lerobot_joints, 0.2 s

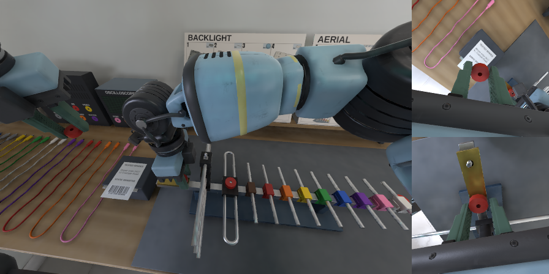R joints 142 -6 -102 90 -67 86 -2, 400 81 108, 0 -15 -99, 100 4 -1, 30. L joints 149 65 -79 128 107 -106 -83, 392 287 265, 31 4 -95, 50 -86 13, 27. Torso joints 370. Base. Camera 210 7 429, 74 8 -67, 10 -99 0
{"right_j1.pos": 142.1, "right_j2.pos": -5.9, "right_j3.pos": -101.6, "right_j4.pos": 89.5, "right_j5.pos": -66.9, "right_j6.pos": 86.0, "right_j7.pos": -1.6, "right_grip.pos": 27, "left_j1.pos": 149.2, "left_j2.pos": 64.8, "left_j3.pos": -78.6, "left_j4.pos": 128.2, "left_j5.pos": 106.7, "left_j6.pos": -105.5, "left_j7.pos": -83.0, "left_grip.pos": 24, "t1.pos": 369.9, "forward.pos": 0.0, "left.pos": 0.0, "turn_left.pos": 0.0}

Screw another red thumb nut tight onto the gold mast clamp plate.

{"right_j1.pos": 141.9, "right_j2.pos": -8.7, "right_j3.pos": -101.1, "right_j4.pos": 86.7, "right_j5.pos": -66.9, "right_j6.pos": 86.3, "right_j7.pos": -1.2, "right_grip.pos": 26, "left_j1.pos": 149.2, "left_j2.pos": 64.6, "left_j3.pos": -78.6, "left_j4.pos": 128.1, "left_j5.pos": 106.8, "left_j6.pos": -105.5, "left_j7.pos": -82.9, "left_grip.pos": 1, "t1.pos": 369.9, "forward.pos": 0.3, "left.pos": 0.1, "turn_left.pos": 0.0}
